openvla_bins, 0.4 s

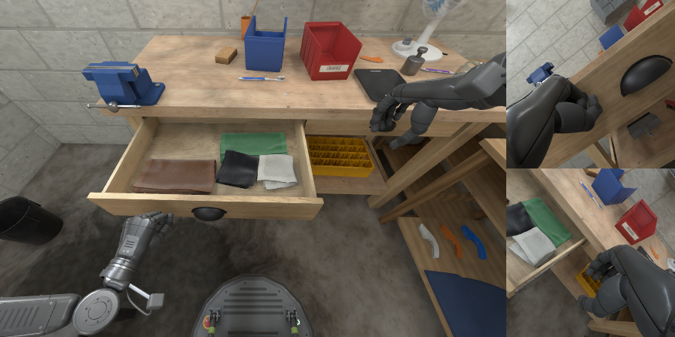R 273 -71 380, 0 59 81, -31 -77 56, 35, tips 15 22 124, 21 72 125, 4 72 125, -12 72 121, -28 75 109. L -244 140 527, 13 -16 98, -13 98 18, 0, tips 35 -65 102, 21 -42 63, 5 -40 64, -10 -38 59, -22 -37 54. Base. Head 0 46. Camera 1270, 0 -59 -81

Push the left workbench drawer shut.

128 128 128 128 128 128 92 128 128 128 128 128 128 128 128 128 128 128 128 128 128 128 128 120 134 130 128 128 0 128 128 128 128 128 128 128 128 128 128 128 128 128 128 128 128 128 128 128 128
